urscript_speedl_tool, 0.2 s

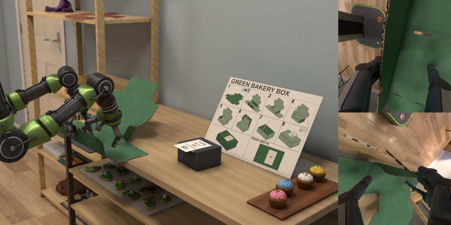R -247 532 1486, -37 81 45, -88 -47 12, 100, tips 0 -59 145, 12 58 147, -12 58 147. L -377 579 1659, -11 96 -25, 67 26 70, 78, tips 0 81 143, 12 -14 147, -12 -15 147. Base. Camera 614, 0 28 96, 100 -1 0

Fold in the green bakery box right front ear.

speedl(in_tool([0.134, 0.062, 0.002, -0.03, 0.04, -0.07]), a=5) # right
rq_move(53) # right
set_thumb([0.000, 0.000, 0.000]) # right
set_index([0.000, 0.000, 0.000]) # right
set_middle([0.000, 0.000, 0.000]) # right
speedl(in_tool([0.000, 0.000, 0.000, 0.00, 0.00, 0.00]), a=5) # left
rq_move(129) # left
set_thumb([0.000, 0.000, 0.000]) # left
set_index([0.000, 0.004, -0.005]) # left
set_middle([0.000, -0.004, -0.005]) # left
set_base([0.000, 0.000, 0.00])
